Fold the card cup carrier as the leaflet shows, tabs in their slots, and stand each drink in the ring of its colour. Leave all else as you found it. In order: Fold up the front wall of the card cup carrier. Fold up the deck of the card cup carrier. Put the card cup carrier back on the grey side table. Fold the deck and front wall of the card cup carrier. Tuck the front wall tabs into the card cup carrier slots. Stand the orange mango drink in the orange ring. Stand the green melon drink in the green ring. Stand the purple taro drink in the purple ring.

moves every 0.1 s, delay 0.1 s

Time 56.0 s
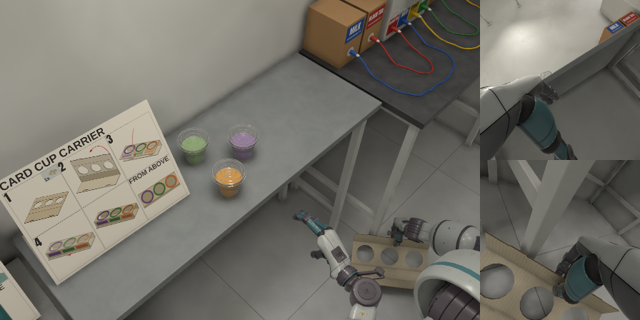C550 R676971536499600491514509599005t522543653i530570655m506568655e734846444 L556824451450557565534582454119t522514652i530370653m506369654e559825292

Rt500504500i500495500
Rt500504500i500495500m500499500
Rt500505498i500497498m500498498
Rt501511496i500494497m500495497
Rt502517493i500491495m501493496
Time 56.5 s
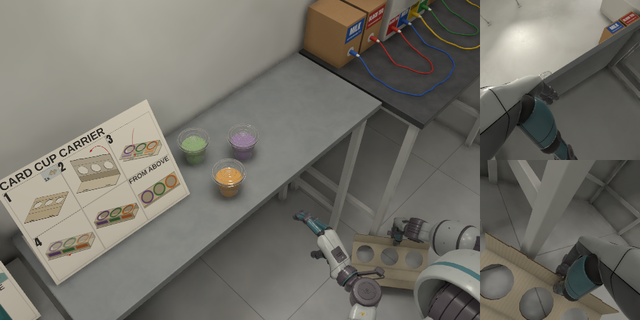C550 R676971536499600491514509599000t522546653i530566654m506566654e734846444 L556824451450557565534582454119t522514652i530370653m506369654e559825292

Rt502516494m501494497
Rt501515495m501493497
Ri499491497
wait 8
R500492490
R499484479
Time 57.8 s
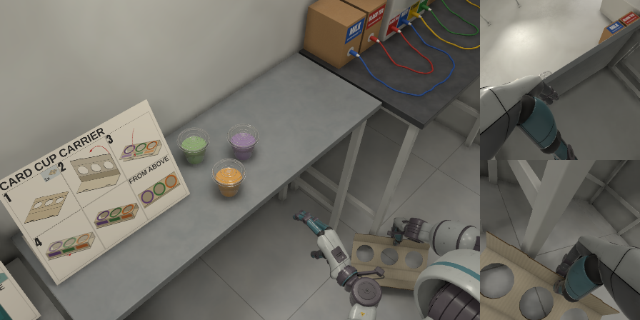C550 R676971536499600491514509599000t522547653i530565654m506565654e735846442 L556824451450557565534582454119t522514652i530370653m506369654e559825292

R499479472
R496477471500499500500e526495481
R490473472500497500500
R481469474501494500500
R469462476502491500500
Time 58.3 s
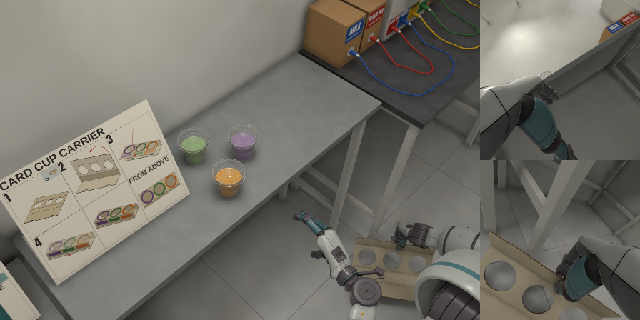C550 R673958522499600492511508599000t522546653i530565654m506564654e747844432 L556824451450557565534582454119t522514652i530370653m506369654e559825292

R460456477502489500500e511496495
R455453478502488500500e508496501
R454453479503487500500e504497503
R455451480503486500500e503498506
R457448483502487501500e502497510
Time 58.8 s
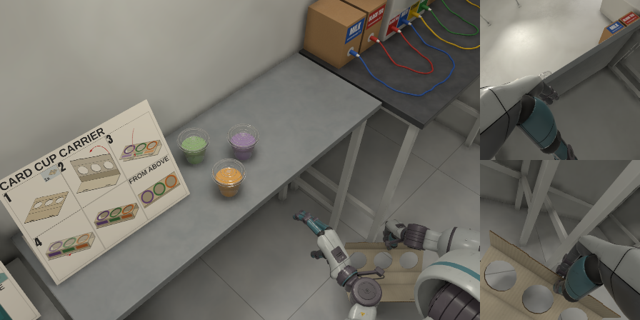C550 R652935510500600498490502599000t522546653i530565654m506564654e751843431 L556824451450557565534582454119t522514652i530370653m506369654e559825292

R461445486501487501500e501497514
R463443489501487501500e500496518
R467441491501487500500e499495522
R469438494501487500500e497494526
R472437496500488501500e495493529
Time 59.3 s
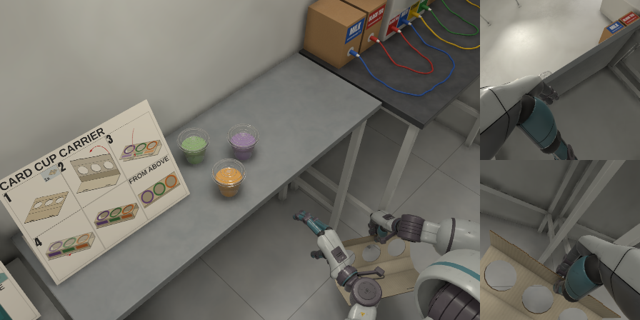C550 R633905504500600502467498594000t522546653i530565654m506564654e751841441 L556824451450557565534582454119t522514652i530370653m506369654e559825292

R473437498499488501500e492493531
R474436498499488500500e488493533
R473436498500488500500e484494534
R473436499500488500500e480493535
R474436499500487500500e477493535
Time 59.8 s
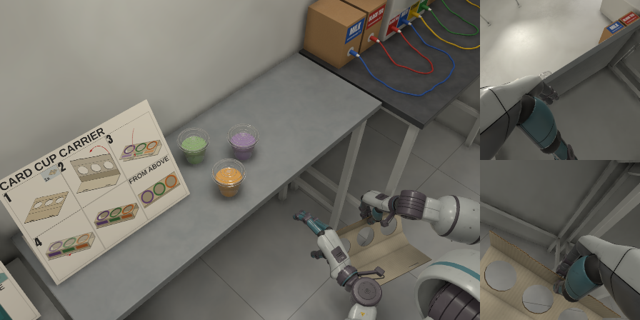C550 R618871502499600503448497585000t522546653i530565654m506564654e744837457 L556824451450557565534582454119t522514652i530370653m506369654e559825292

R475437498500488501500e473492535
R476442498499489501500
R481453499499491500500
R486467500500493500500
R492482499
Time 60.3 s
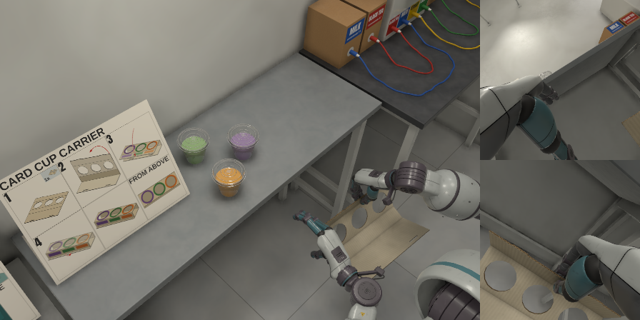C550 R606841502498600504432496573000t522546653i530565654m506564654e731834472 L556824451450557565534582454119t522514652i530370653m506369654e559825292

hold
hold
hold
R500498501 L500498501e507502498
R500493501e496498494 L500493501e525505495
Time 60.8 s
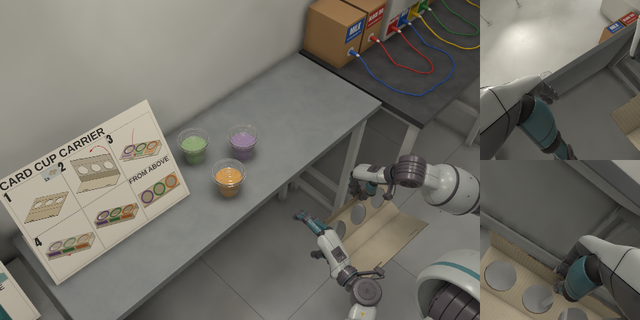C550 R605840502497600503431496572000t522546653i530565654m506564654e730834473 L556824451450557565534582454119t522514652i530370653m506369654e560826292

R500486501e494495489 L501486500e539505493
R500480500e494490488 L501480499501500500500e545501493
R500475500e493486489 L500476500e545498496
R500473500e492484491 L500474500e541495499
R500475500e494483493 L500475500e535493501
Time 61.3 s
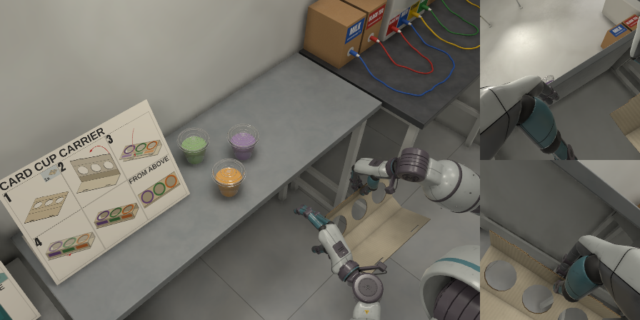C550 R605830502497600503431496572000t522546653i530565654m506564654e726828467 L556814451450557565534582455119t522514652i530370653m506369654e581826290

R500478500e496483493 L500477500e529491501
R500479500e497483494 L500479500e526489502
R500479500e497482495 L500479501e524488502
R500479500t502516495i500492497m500495498e497482495 L500479500e524488503
R500479500e497483495 L500479500e523488503
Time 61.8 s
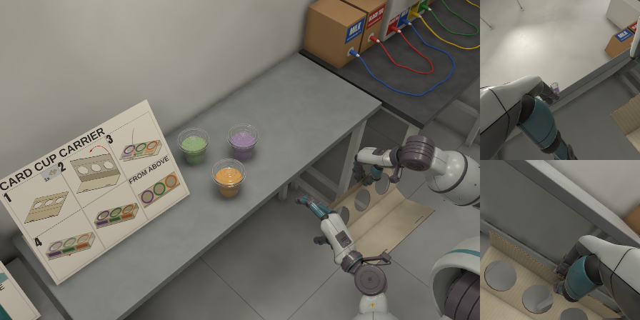C550 R605816502497600503431496572000t522546653i530565654m506564654e724818464 L556801451450557566534582455119t522514652i530370653m506369654e594820291

R500480500e497483495 L500479500e522487503
R500479500e497483495 L500479500e522487504
R500479500e496483495 L500479500e523487505
R500479500e496483494 L500480500e524487505
R500479500e496483493 L501479500e526487507
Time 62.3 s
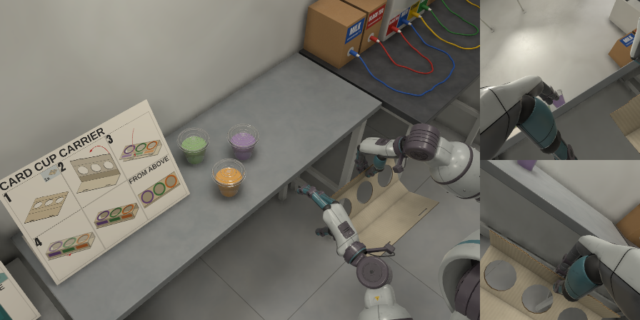C550 R605806502497600503431496572000t522547653i530565654m506565654e723809461 L556790451450557566534582455119t522514652i530370653m506369654e606813294

R500482500e497483492 L500481500e529486507
R500488499e499484490 L500487500e533486507
R501495499e499492490 Le531492507
Re498500494 L501499499e520499505
Le508502502
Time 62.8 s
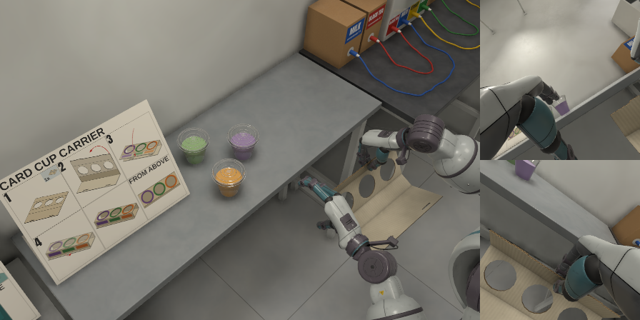C550 R606800502497600503431496572000t522547653i530565654m506565654e722804457 L556784451450557565534582455119t522514652i530370653m506369654e620808297

L499498500500500500500
hold
hold
R500491500
R499478500501500501500
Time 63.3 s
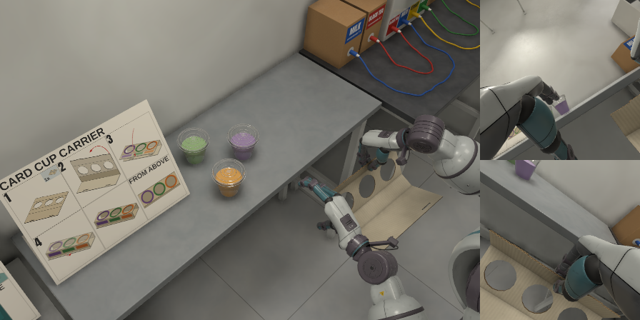C550 R606799502497600503431496572000t522547653i530565654m506565654e721804457 L556784451450557565534582454119t522514652i530370653m506369654e620808297

R498461500503499503500
R498446500505499505500 L500500500
R498438500505499505500
R498435500505498505500
R497434500505498505500
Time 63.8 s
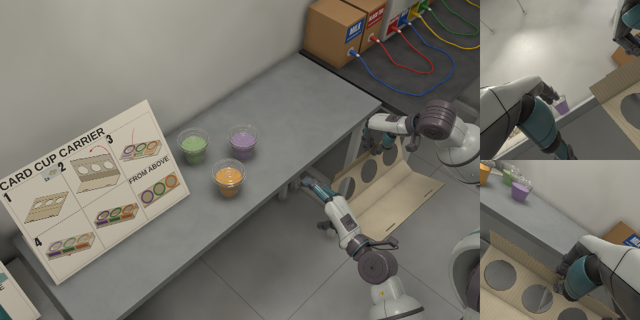C550 R604775502490599510431486571000t522547653i530565654m506565654e712799467 L556784451450557565534582455119t522514652i530370653m506369654e620808297

R497434500505498505500
R497435500505498505500
R498437500504499504500
R498448500504499504500
R498462500503499503500
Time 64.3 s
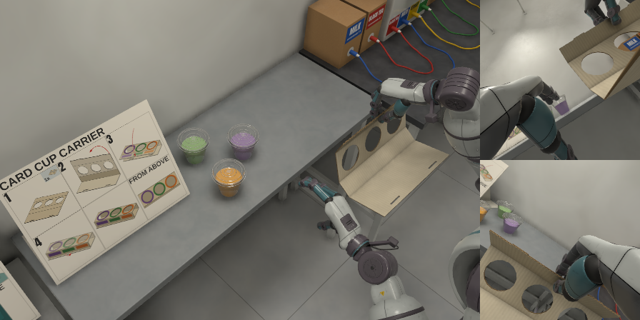C550 R602740502480596519431473566000t522547653i530565654m506565654e695788482 L556784451450557565534582455119t522514652i530370653m506369654e620808297

R499478500
R500490500
R500498501500500500500
hold
R500500500
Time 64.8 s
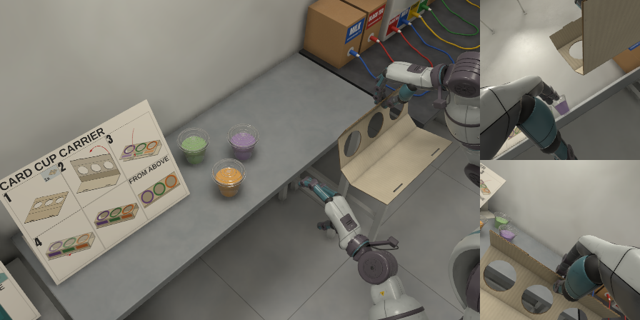C550 R602732503478595521431470565000t522547653i530565654m506565654e692785485 L556784451450557565534582455119t522514652i530370653m506369654e620808297

B505500500
B518500500
B532500500
B538500500
B533500500
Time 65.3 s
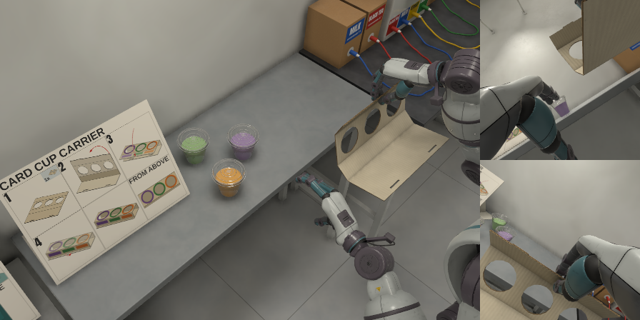C550 R597732509478595521431469565000t522547653i530565654m506565654e685785494 L551783458450557566534582455119t522514652i530370653m506369654e614808306

B519500500
hold
hold
hold
hold
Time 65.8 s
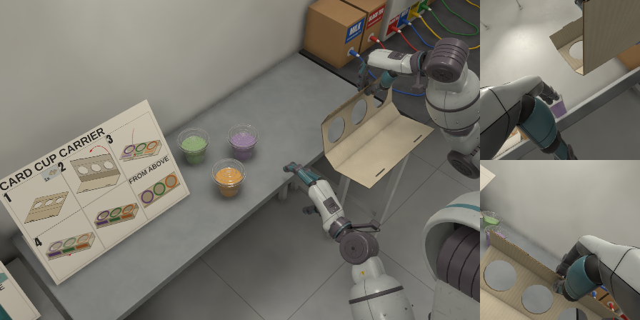C550 R593732515478595521431470565000t522547653i530565654m506565654e683785498 L547783463450557565534582455119t522514652i530370653m506369654e611808310

Rt501516494m500494497
hold
hold
hold
hold
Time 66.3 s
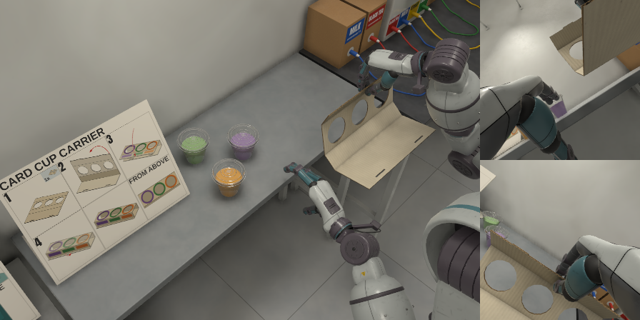C550 R593732515478595521431470565000t522547653i530565654m505564654e683785498 L547784464450557565534582455119t522514652i530370653m506369654e611808310

hold
Le495499498
Le483497494
Le471495491
Le465494490
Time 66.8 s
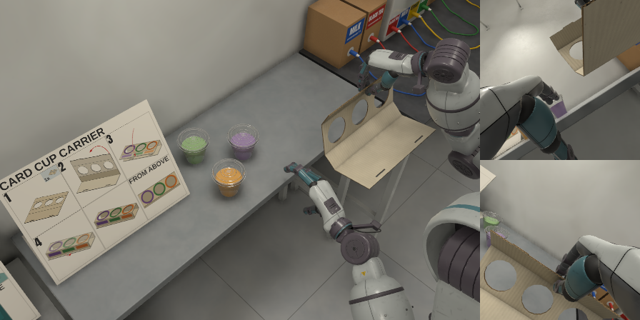C550 R593732515478595521431470565000t522547653i530565654m505564654e683785498 L547784464450557565534582455119t522514652i530370653m506369654e605807308

Le462493490
Le460491491
L500500500e459489493
Le458488494
Le456487495
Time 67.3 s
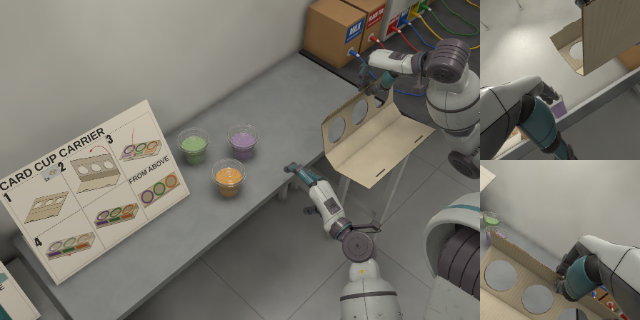C550 R593732515478595521431470565000t522547653i530565654m505564654e683785498 L547784464450557566534582455119t522514652i530370653m506369654e584802304

Le455485497
Le456483499
L499500499e457482501
Le457482502
Le458481505
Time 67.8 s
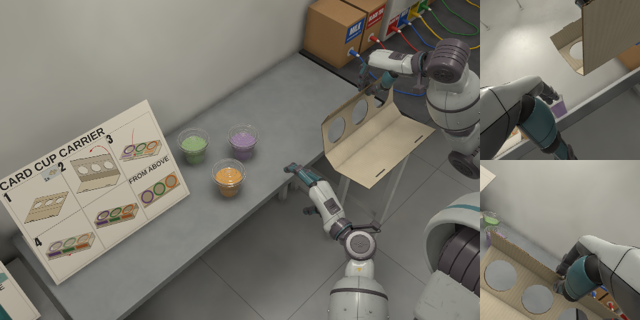C550 R593732515478595521431470565000t522547653i530565654m505564654e683785498 L547784464450557566534582455119t522514652i530370653m506369654e561794303

Le459480507
Le461479508
Le463479509
L499500500e465479511
Rt500516495m501494497 Le466479512
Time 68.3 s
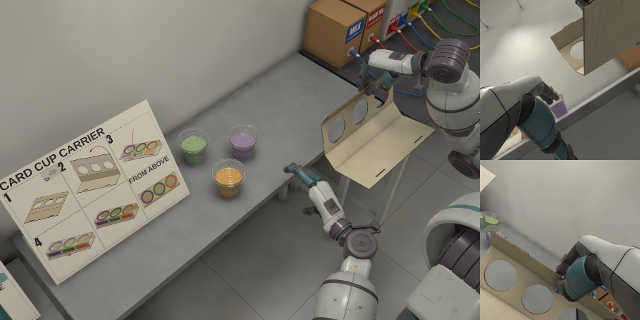C550 R593732515478595521431470565000t522547653i530565654m505564654e683785498 L547784464450556566534583455119t522514652i530370653m506369654e541783307

Le468479513
L500500500499500500500e471480513
Le473480513
L499500500e474480514
L499500500e476480514
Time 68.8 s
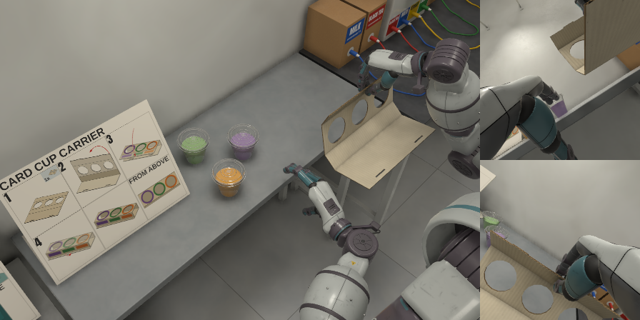C550 R593732515478595521431470565000t522547653i530565654m506564654e683785498 L547784464450557566534582455119t522514652i530370653m506369654e526772314

Le478481514
Le479481515
Le480482515
L499500500e481482515
Le483483515
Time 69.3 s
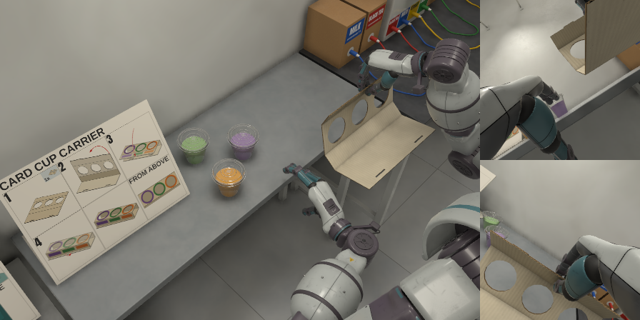C550 R593732515478595521431470565000t522547653i530565654m506565654e683785498 L547784464450557566534582455119t522514652i530370653m506369654e515762322

Le484483516
Le485483516
L499500499e486482515
Le491488511
L500500500
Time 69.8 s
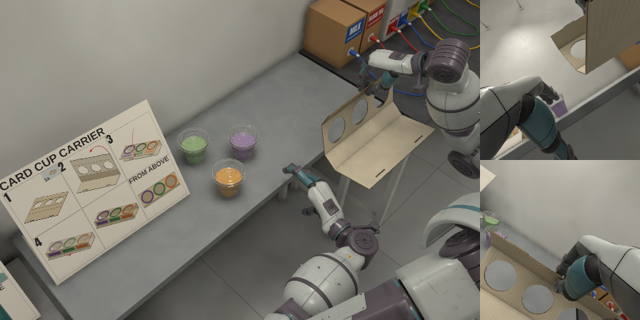C550 R593732515478595521431470565000t522547653i530565654m506564654e682785498 L547784464450557566534582455119t522514652i530370653m506369654e508754329

hold
L500499500500499500500
hold
hold
Re509494506
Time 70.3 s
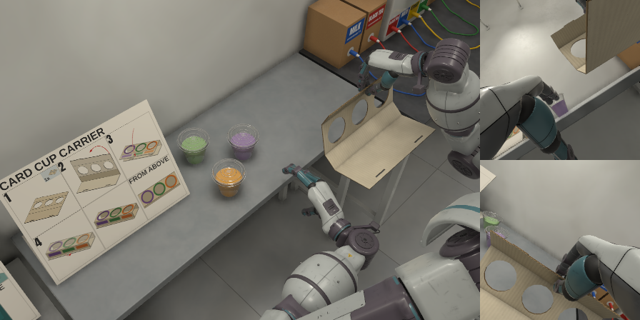C550 R593732515478595521431470565000t522547653i530565654m506564654e682785498 L547784464450557565534582455119t522514652i530370653m506369654e508754329

Re521485517
Re529478524
R500500500e530476525
Re530473525
Re529472523
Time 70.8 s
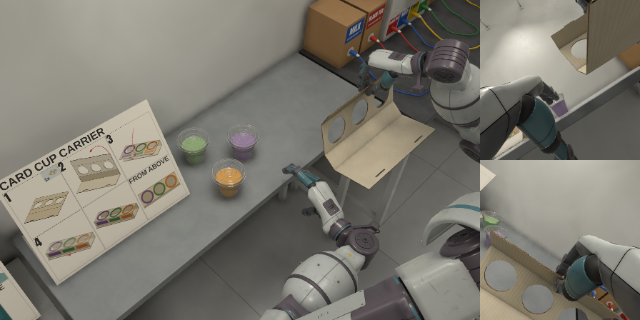C550 R593732515479595521431470565000t522547653i530565654m506565654e696774509 L547784464450557565534582455119t522514652i530370653m506369654e508754330

Re528471521
R500499499e527469521
Re526468519
Re525468518
Re524467516
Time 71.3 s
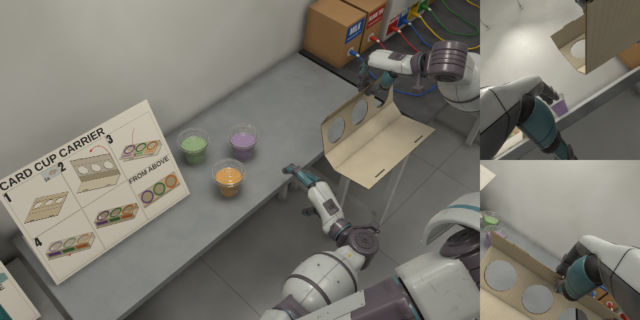C550 R593732515479595521431470566000t522547653i530565654m506564654e709757520 L547784464450557565534582455119t522514652i530370653m506369654e508754330

Re522466515
Re521465514
Re516473510
hold
hold
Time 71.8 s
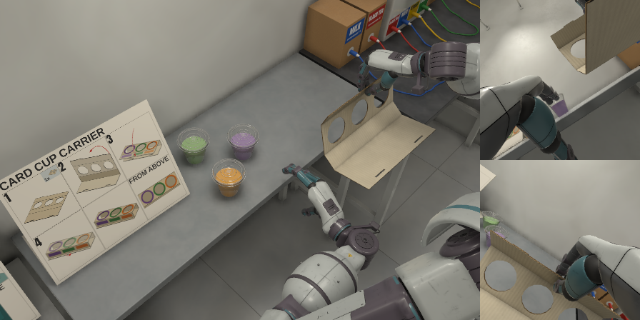C550 R593732515478595521431470566000t522547653i530565654m506564654e717743526 L547784464450557565534582455119t522514652i530370653m506369654e508754330

hold
R490499509501499502500
R479499520503499503500
R468499531504500504500
R461498539505500506500e482504501 L501501502
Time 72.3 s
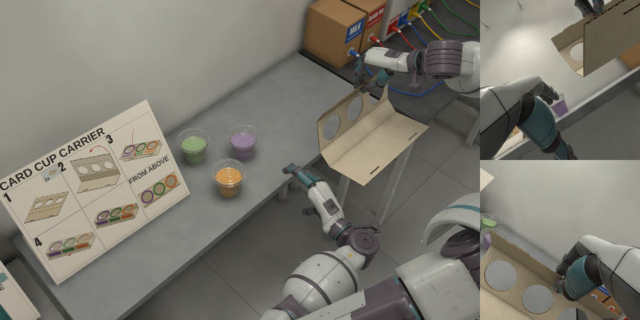C550 R587732521476594523431466564000t522547653i530565654m506564654e714744526 L547784464450557565534582455119t522514652i530370653m506369654e508754330

R457497542506500507500e481504501 L510502508501500501500
R458497543507500507500e479505500 L521503517502499502500
R459501541507500507500e479508498 L533506527504498503500
R462506539506500508500e482510497 L542508534505497504500e527549551
R467512534506500508500 L548509538505497505500e533550557
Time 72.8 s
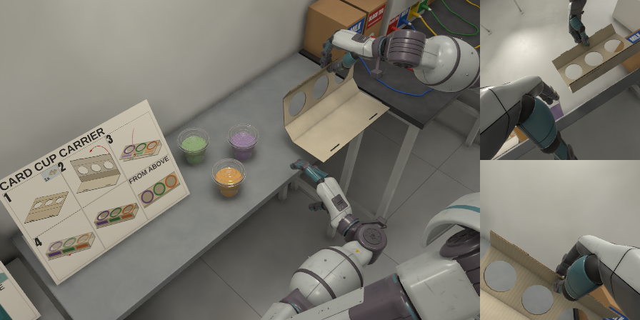C550 R565731543466588532435453560000t522547653i530566654m506564654e702747526 L557785472447552566533585459119t522514652i530370653m506369654e515770345

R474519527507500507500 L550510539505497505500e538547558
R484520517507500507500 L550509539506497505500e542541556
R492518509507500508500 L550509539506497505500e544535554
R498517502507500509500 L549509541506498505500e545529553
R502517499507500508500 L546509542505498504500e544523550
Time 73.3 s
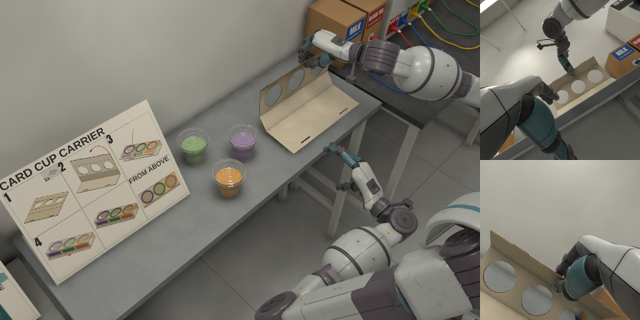C550 R554740554454578542443438554000t522547653i530566654m506565654e702756521 L585790496438539568526592471119t522514652i530370653m506369654e537791375

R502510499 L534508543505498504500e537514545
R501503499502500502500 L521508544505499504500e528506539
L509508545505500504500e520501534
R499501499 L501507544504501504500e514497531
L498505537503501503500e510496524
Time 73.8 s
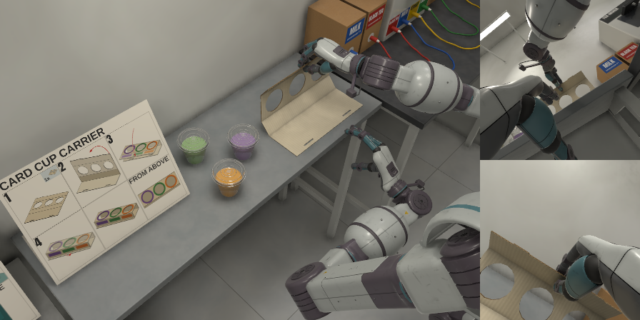C550 R554743554451575546446433551000t521547653i530566654m506565654e704760519 L596794517433528569520596480119t522514652i530370653m506369654e553795397

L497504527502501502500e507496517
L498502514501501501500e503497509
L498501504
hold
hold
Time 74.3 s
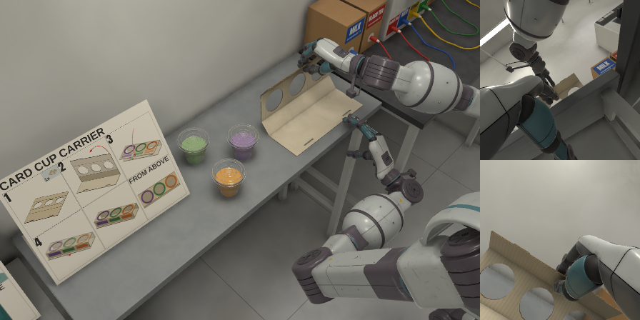C550 R554743554451574545446433551000t521547653i530566654m506565654e704760518 L595795527433524570517597483119t522514652i530370653m506369654e555793402

Rt501512495i499494497m501495497 L494501505
Rt500504499i500498499m500498499 L489502511
Rt500499500i500501500m500501500 L487504513
L490505511
Rt500499500i500501500m500501500 L494508506
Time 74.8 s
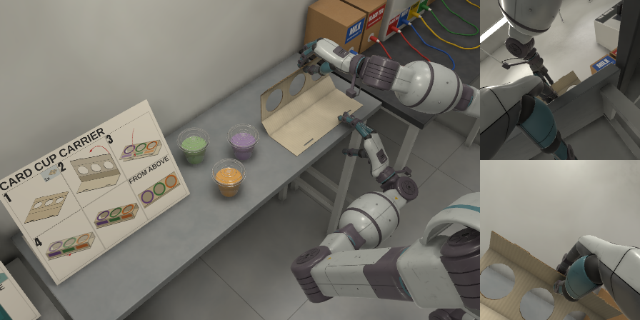C550 R554743554451575545446433551000t521546653i530567654m506566655e704760519 L591796531433524570517597482119t522514652i530370653m506369654e554793403

R501498499t500499500m500501500 L498509502
R504489496498500498500t500497500i500503500m500503500 L500510500e500500501
R507480493496500496500t500493500i500507500m500508500 L499511500i500503501
R506476496493501493500t500491500i500510500m500512500 L499510500i500506502
R504479500490501490500t500489500i500512500m500513500 Li500509503
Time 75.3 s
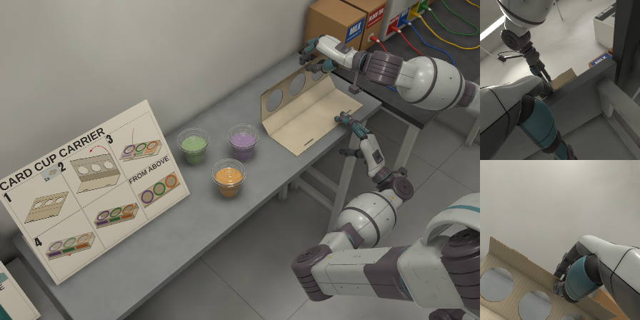C550 R557737551454578543443437553010t521541653i530572654m506572655e703755522 L590799532433524570517597483119t522514652i530363651m506368654e555793403

R500483504488501487500t500489500i500512500m500512500 Li500510504m500503501
R497489508487501486500t500488500i500512500m500511500 Li500510504
R496491510487501486500t500488500i500512500m500511500e475470513 Li500511504m500505501
R496493511487501487500t500488500i499511500m500511500e476471511 Li500514505
R495494511487501487500t500489500i499511500m500511500 Li500516505
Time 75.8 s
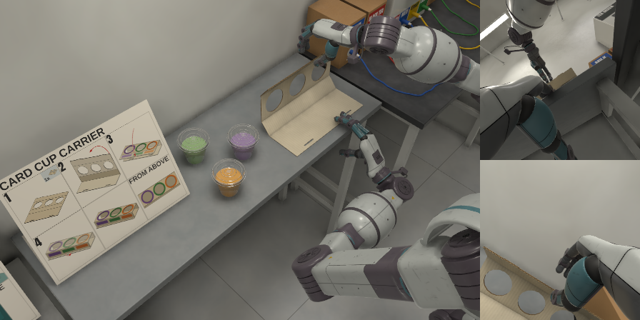C550 R558730553475593525433464566046t521524653i530591654m506591655e691739529 L590799532433524570518597483119t521514652i530364651m506369654e555793403

R494497512487500487500t501489500i500511500m500511500 Li500516505
R494498514487500487500t501489500i500511500m500511500 Li500515505m500503501
R494500515487501487500t500489500i500511500m500511500
R493502514487501487500t500493500
R493505514487501487500t500497500 Li499515504
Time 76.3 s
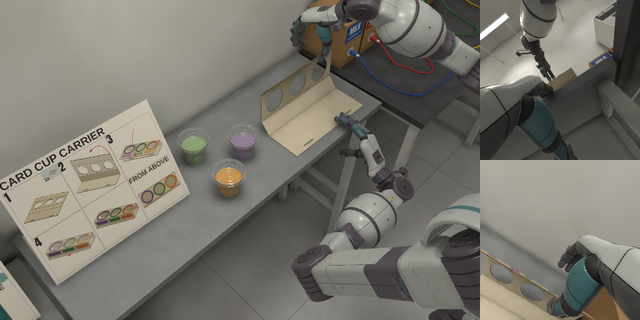C550 R556729558498600501430498571080t521507653i530608654m505608655e675728531 L590798532433524570518597483119t522514652i530368653m506370655e555793403

R493506516488501487500 Lm500503500
R492507517488500487500 Li499514504
R492510516488500487500
R492512516488500487500 Li500514504
R492516517488500487500 Li500515504
